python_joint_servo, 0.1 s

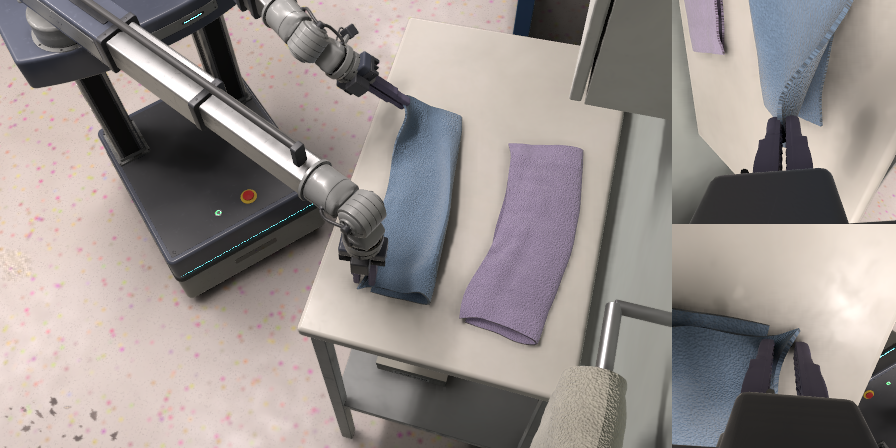R joints -17 223 228 -1 -92 59, 851 76 817, -3 -3 -100, -67 -74 4, 17. L joints 3 21 24 -38 -64 -28, 590 330 885, 42 57 -71, -38 -60 -71, 3. Torso joints 562. Camera 1419 -190 2105, -47 19 -86, 51 86 -9
right.servo_j([-0.302, 0.223, 0.228, -0.018, -1.611, 1.032])
right.gripper.move(0.017)
left.servo_j([0.055, 0.021, 0.024, -0.658, -1.110, -0.481])
left.gripper.move(0.003)
torso.move(0.562)

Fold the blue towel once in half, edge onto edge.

right.servo_j([-0.302, 0.222, 0.226, -0.010, -1.591, 1.032])
right.gripper.move(0.009)
left.gripper.move(0.000)
torso.move(0.561)
